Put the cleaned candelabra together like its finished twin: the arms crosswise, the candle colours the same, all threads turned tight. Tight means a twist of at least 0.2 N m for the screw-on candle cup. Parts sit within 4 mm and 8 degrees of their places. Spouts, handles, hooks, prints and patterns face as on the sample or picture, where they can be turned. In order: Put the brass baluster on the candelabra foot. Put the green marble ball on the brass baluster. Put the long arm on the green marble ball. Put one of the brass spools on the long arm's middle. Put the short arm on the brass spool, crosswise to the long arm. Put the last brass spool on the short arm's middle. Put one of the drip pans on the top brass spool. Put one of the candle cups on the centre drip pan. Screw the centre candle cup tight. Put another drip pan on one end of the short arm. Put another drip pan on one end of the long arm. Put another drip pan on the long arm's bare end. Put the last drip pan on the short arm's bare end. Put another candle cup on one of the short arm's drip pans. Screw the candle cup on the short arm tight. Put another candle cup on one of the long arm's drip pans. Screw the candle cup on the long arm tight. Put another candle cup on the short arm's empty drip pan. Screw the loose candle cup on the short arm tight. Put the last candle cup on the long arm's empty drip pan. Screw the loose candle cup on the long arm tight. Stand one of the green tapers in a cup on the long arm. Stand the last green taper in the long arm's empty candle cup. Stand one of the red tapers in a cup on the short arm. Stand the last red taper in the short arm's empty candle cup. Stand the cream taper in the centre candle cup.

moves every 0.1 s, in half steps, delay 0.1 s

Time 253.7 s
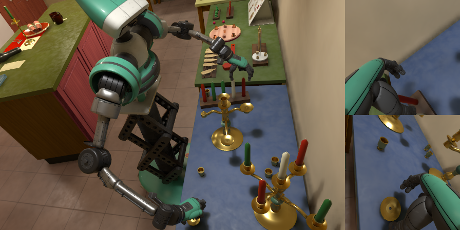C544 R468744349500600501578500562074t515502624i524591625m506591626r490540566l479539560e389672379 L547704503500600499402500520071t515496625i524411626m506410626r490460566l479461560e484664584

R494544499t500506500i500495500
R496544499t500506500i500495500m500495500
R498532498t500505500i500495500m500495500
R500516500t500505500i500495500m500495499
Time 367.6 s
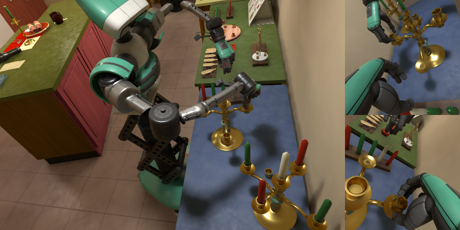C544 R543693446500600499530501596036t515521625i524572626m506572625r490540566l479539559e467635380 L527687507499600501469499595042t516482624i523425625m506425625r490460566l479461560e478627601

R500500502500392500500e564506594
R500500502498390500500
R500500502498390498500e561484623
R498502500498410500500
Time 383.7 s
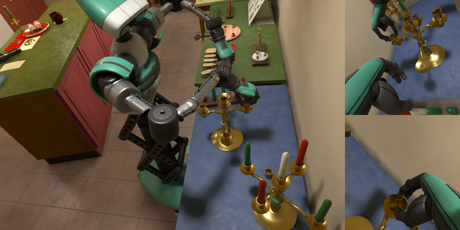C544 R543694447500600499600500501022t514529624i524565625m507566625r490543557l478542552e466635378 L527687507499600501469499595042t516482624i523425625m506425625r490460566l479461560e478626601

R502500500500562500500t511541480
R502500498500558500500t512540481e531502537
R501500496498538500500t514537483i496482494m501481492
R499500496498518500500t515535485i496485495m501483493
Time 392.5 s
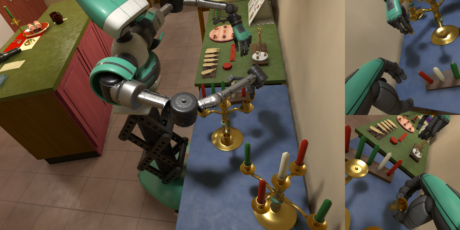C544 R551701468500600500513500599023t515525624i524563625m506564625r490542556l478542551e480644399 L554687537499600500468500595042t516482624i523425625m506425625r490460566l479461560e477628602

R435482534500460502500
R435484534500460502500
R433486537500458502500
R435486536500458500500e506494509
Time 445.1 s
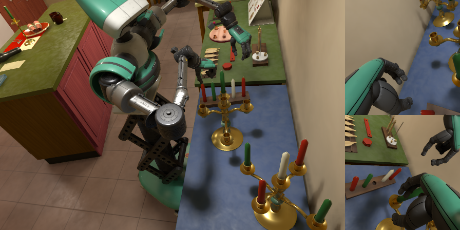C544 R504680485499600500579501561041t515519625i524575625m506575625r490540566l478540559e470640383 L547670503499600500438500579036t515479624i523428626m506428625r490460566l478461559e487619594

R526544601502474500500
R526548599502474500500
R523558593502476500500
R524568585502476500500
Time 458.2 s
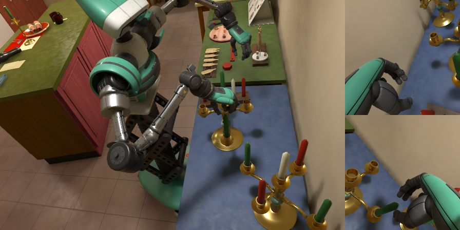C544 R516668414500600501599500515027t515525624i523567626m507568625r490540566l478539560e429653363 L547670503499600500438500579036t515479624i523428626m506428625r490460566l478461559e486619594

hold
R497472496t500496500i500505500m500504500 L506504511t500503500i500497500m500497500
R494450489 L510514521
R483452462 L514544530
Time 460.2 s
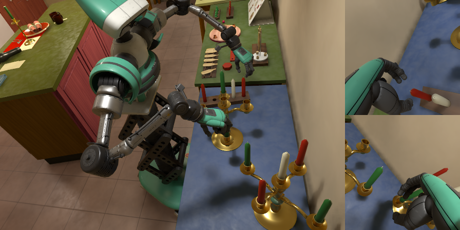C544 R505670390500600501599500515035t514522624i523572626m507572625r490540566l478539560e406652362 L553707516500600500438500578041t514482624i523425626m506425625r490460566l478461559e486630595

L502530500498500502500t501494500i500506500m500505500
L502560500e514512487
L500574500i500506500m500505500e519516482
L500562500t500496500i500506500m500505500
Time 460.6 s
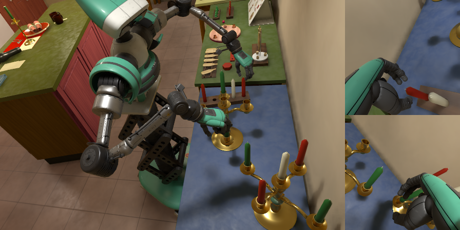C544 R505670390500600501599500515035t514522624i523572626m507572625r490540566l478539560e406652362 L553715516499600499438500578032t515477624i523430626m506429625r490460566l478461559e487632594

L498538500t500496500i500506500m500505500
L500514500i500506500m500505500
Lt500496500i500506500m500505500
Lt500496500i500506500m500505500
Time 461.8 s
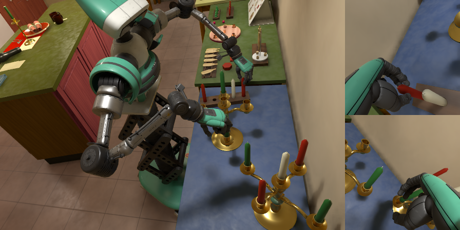C544 R505670390500600501599500515035t514522624i523572626m507572625r490540566l478539560e406652362 L553721516499600499438500578012t515470624i524444626m507443625r490460565l479461558e489634592

L500470500r500500497
L500442500t503482494i497510496m499508496l500500498
L500418500t503482494i497511496r500500497l500500498
L496398499t503481494r500500497l500499498
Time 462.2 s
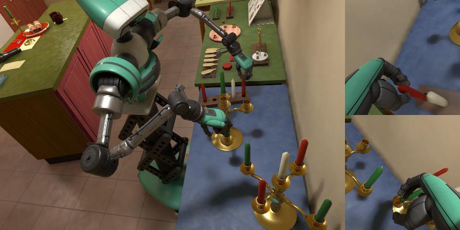C544 R505670390499600501599500515035t514522624i523572626m507572625r490540566l478539560e406652362 L554714516499600499438500578011t515469624i524444626m506443625r490460561l479461555e488632593

L493388495t503480493i497512495m500508496l500499498e479466518
L484384493t503478492i497514494m500509495r500499497l500499498e479468516
L478384490t504476491m500510495l500499498e479472516
L467388488e479476516
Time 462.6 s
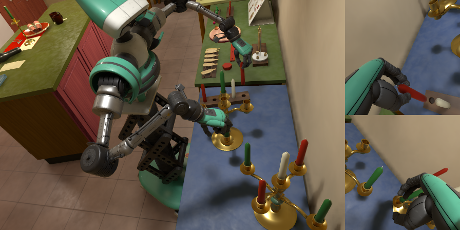C544 R505670390500600501599500515035t514522624i523572626m507572625r490540566l478539560e406652362 L552692515499600499438500578010t515469624i524444626m506443625r491459558l479460553e484626597

L458394481r499499499l500499499e478474512
L443402476l500499499
L427416469
L414432463i497514494r500499499
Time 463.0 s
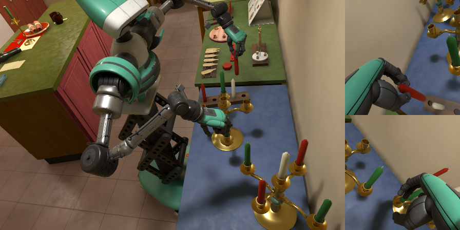C544 R505670390499600501599500515035t514522624i523572626m507572625r490540566l478539560e406652362 L542671512500600500438500578010t515469624i524444626m507443625r490458557l478458551e479622600

L405452456
L401466449
L402472441
L408474431
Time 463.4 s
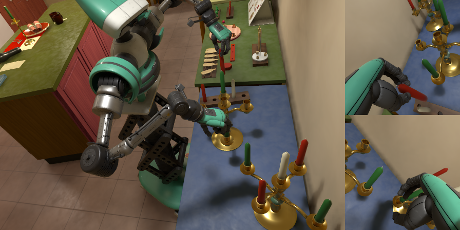C544 R505670390500600501599500515035t514522624i523572626m507572625r490540566l478539560e406652362 L523661503500600500438500578010t515469624i525444626m507443625r490458556l478458551e476620601

L417474422e540456464
L429474411e555444445
L440474403e563436423
L450474395e566436407
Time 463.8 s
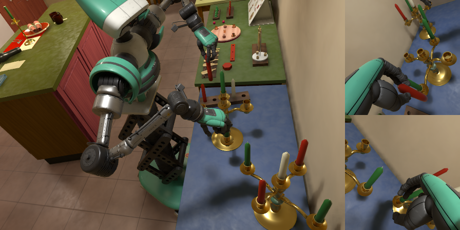C544 R505670390500600501599500515035t514522624i523572626m507572625r490540566l478539560e406652362 L507656487500600500438500578010t515469624i525444626m507443625r490458556l478458551e484612594

L460476391t505477492i495515494m499509496r500499500e562440393
L467478388e553444387
L471480387e542452383
L474488393e532464386
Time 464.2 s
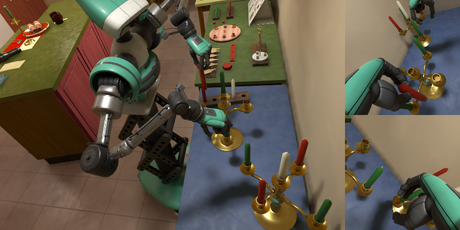C544 R505670390499600501599500515035t514522624i523572626m507572625r490540566l478539560e406652362 L498652465499600500438499578011t516469624i523443626m507443625r490457556l478458551e496599573

L477506407e524478400
L482514434e515490428
L492510469e506496466
hold
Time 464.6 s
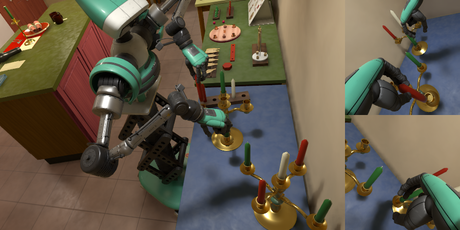C544 R505670390500600501599500515035t514522624i523572626m507572625r490540566l478539560e406652362 L494653449499600501438499578011t516469624i523443626m506443625r490457556l478458551e501594552

hold
hold
Lt502477492m499508496
hold
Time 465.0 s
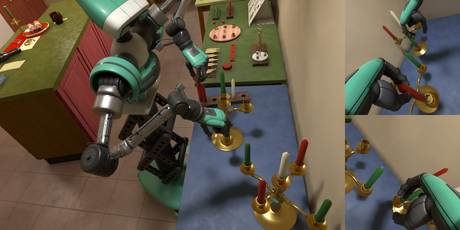C544 R505670391500600501599500515035t514522624i523572626m507572625r490540566l478539560e406652362 L494653449499600500438499578011t516469624i523443626m506443625r490457556l478458551e501594551

L500506500496500501500
L502514502492500503500
L503522506491502506500
L501522504493502505500
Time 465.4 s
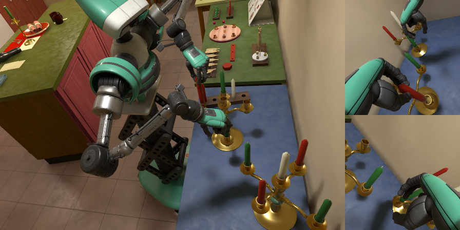C544 R505670390500600501599500515035t514522624i523572626m507572625r490540566l478539560e406652362 L494655449497600497438501578010t516469624i523443626m506443625r490457556l478458551e501595552

L500516502
hold
hold
L498500500
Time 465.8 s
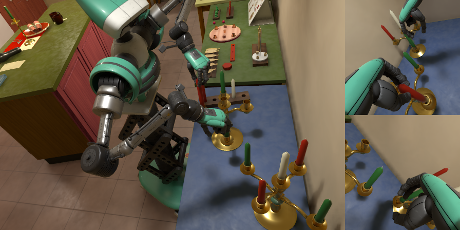C544 R505670390500600501599500515035t514522624i523572626m507572625r490540566l478539560e406652362 L494658449495600494438502579010t516469624i523443626m506443625r490457556l478458551e502598554

hold
L500502502t502477492i497517493m500507497
L500510502
L500520502498498500500
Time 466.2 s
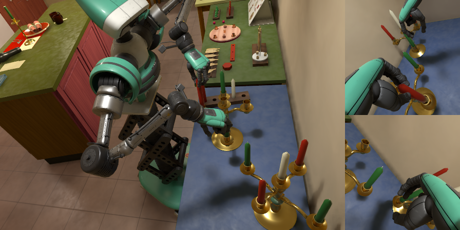C544 R505670390500600501599500515035t514522624i523572626m507572625r490540566l478539560e406652362 L494658449496600494438502579011t515469624i523444626m506443625r490457556l478458551e502598554

L500522502
L500516502
L500512500
L498516500
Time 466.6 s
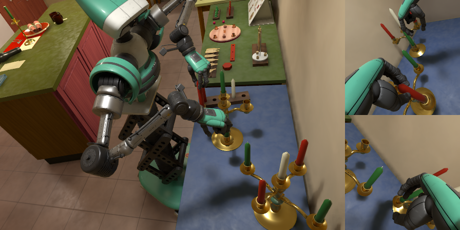C544 R505670390500600501599500515035t514522624i523572626m507572625r490540566l478539560e406652362 L494661449496600493438503578010t515469624i523444626m506443625r490457556l478458551e503599554

L500514500
hold
hold
hold
L500504502t502483495i498513495m500506498
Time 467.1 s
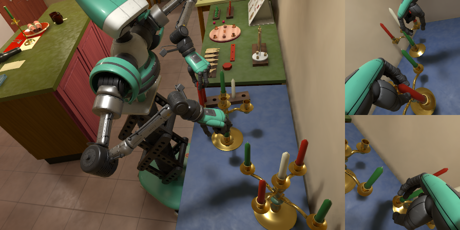C544 R505670390500600501599500515035t514522624i523572626m507572625r490540566l478539560e406652362 L494662449496600493438503578010t515469624i523444626m506443625r490457556l478458551e503600554

L500502502500500500500t501494498i499505498m500502499
Lt500501500i500499500m500499500
L500506500t500501500
L500516500509500503500t500501500i500498500m500498500
L498530498517500505500t500502500i499498500m500497500e504494469
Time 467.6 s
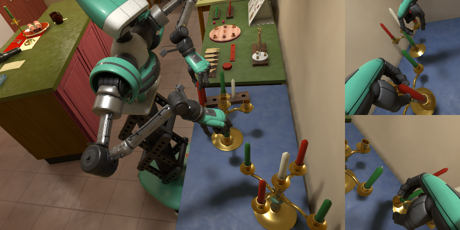C544 R505670390500600501599500515035t514522624i523572626m507572625r490540566l478539560e406652362 L494662449496600493438503578014t515471625i523442626m506442625r490457556l478458551e503600554

L499546496524500508500t500505500i500493500m500493500r500501501l500501501e506494454
L499556496526500508500t500506500i500488499m500490500r500500503l500500503e509504452
L500558498520500507500t500503500i500491499m500493500r500501504l500501504e511514459
L498552500511500504500t500499500i500496499r500503505l501503504
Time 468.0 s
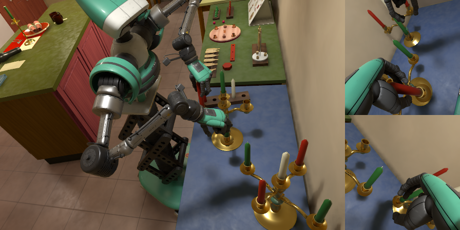C544 R505670390500600501599500515035t514522624i523572626m507572625r490540566l478539560e406652362 L494672449491599509438487578028t515476625i523433626m506433625r490457558l478458553e505600547

L498544500r500502506l501502505
L498540500500500498500i501501500
L498538500r500499503
L498540502500500498500r500500502l500500502
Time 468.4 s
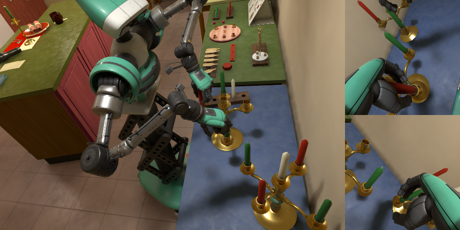C544 R505670391500600501599500515035t514522624i523572626m507572625r490540566l478539560e406652362 L494680449491599511438485577028t515475625i524431625m506432625r490460564l479461558e506603542

L498544502
L500542502
L498536502
L499530506
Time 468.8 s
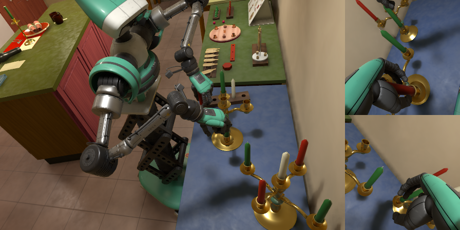C544 R504670391500600501599500515035t514522624i523572626m507572625r490540566l478539560e406652362 L493684449492599510438487577028t515474625i524432625m506432625r490460566l479461560e507606541

L499512506e500500500
L501488506502500502500e495486507
L501456504498500498500e489472518
L499422504491500496500t500499499
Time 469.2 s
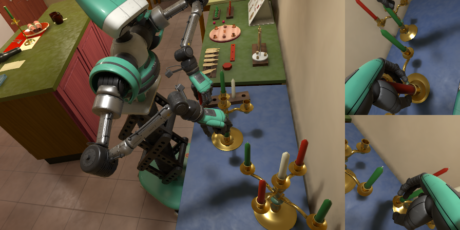C544 R505670390499600501599500515035t514522624i523572626m507572625r490540566l478539560e406652362 L493682449492599512438486577028t515474625i524432625m506432625r490460566l479461560e507605541

L497402505488500492500t500499500
L497400505488500490500
L499408504488500492500t500501500
L498422502491500494500e481470530
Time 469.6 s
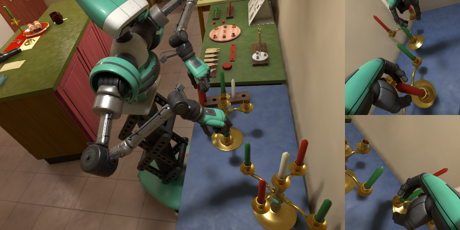C544 R505670391500600501599500515035t514522624i523572626m507572625r490540566l478539560e406652362 L493664450497600504437496578027t515474624i524432625m506432625r490460566l479461560e504598548

L500452502
L500480500498500498500
L500498500
hold
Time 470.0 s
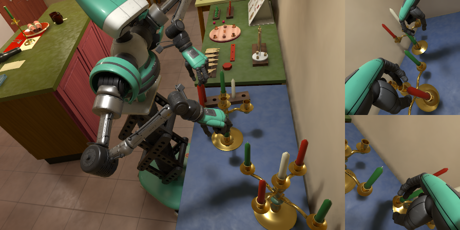C544 R505670390500600501599500515035t514522624i523572626m507572625r490540566l478539560e406652362 L493655450499600500437500578028t515475624i524432625m506432625r490460566l479461560e501594552

hold
Re503514504
R500500498e512538512
Re520560521
R500500498e527568528
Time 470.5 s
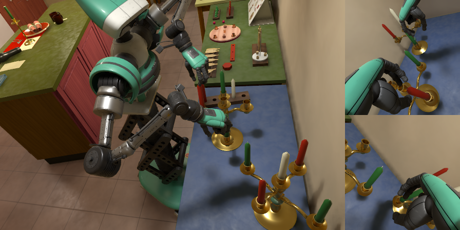C544 R505670390500600501599500515035t514522624i523572626m507572625r490540566l478539560e407655363 L493655450499600500437500578028t515475624i524432625m506432625r490460566l479461560e501594552

Re532568533
Re535566536
Re528548530
hold
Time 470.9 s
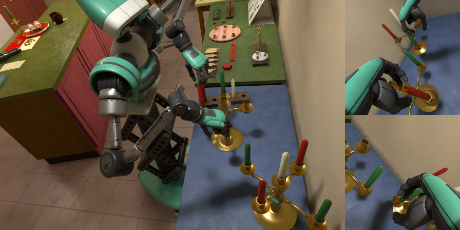C544 R505670390500600501599500516035t514522624i523572626m507572625r490540566l478539560e414669370 L493655450499600500437500578028t515475624i524432625m506432625r490460566l479461560e501594552

hold
L500496502t500501500i500499500m500499500
Rt501497500i500503500m500503500 L510482508t500504500i500496500m500496500
R499498508 L522466522
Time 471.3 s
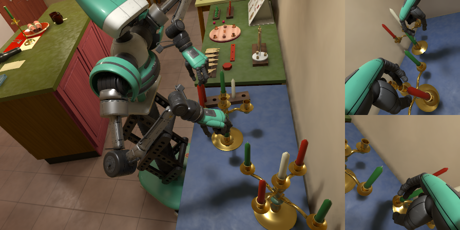C544 R505670390499600501599500516035t515522624i523572626m507572625r490540566l478539560e415671371 L494655450499600500437500578029t515475624i524431625m506431625r490460566l479461560e501594552

R496488535500498500500 L541464547i500498500
R491476565500496500500t500499500 L554472574500502500500
R488464590500494500500 L561482591e473530598
R488456602500494500500e555482492 L560484597e465532598
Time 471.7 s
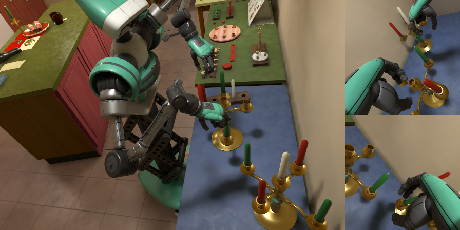C544 R504667399500600501598500517041t515519624i523575626m507575625r490540566l478539560e417670371 L502649460500600500438500578035t515478624i524428625m506428625r490460566l479461560e499596563

R489452608500494500500e565464486 L554488598e460536595
R491448605502492500500e572446485 L550490599e457542589
R490448603502492500500e576434484 L549494599e452542582
R492448603502494500500e586430494 L547496599e448544574
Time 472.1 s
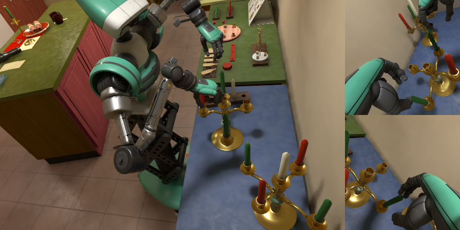C544 R502657420500600500597500522041t515519624i523575626m507575625r490540566l478539560e430663368 L514647480500600499438500578035t515478624i524428625m506428625r490460566l479461560e492604583

R495450605502494500500e593430507 L547498601e447542567
R495454609502492500500e595430519 L547502599
R494468613504492501500e593436532 L540516588
R494482615504492501500e589442543 L533524571
